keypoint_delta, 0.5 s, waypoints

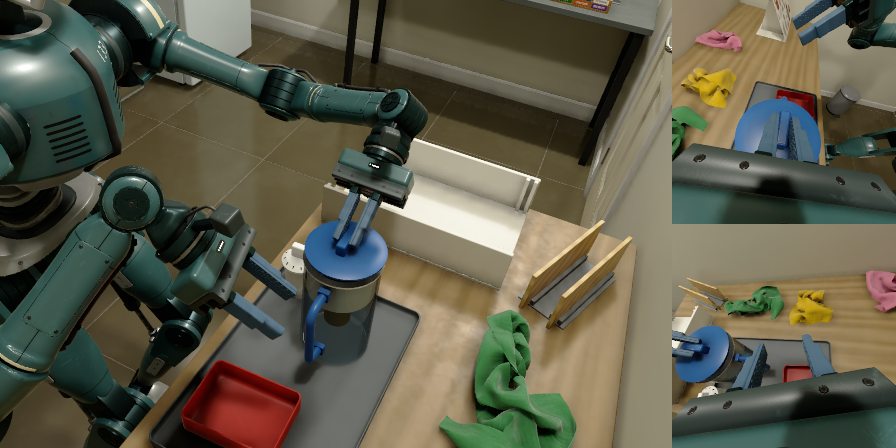R -28 532 433, 75 65 -14, -19 1 -98, 50. L 61 568 602, -36 56 -75, -90 0 44, 15. Base. Camera 819, 5 67 74, 100 -8 0

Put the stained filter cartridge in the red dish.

R564494589459540487445541500 L537464586514499494487499507 B500500500
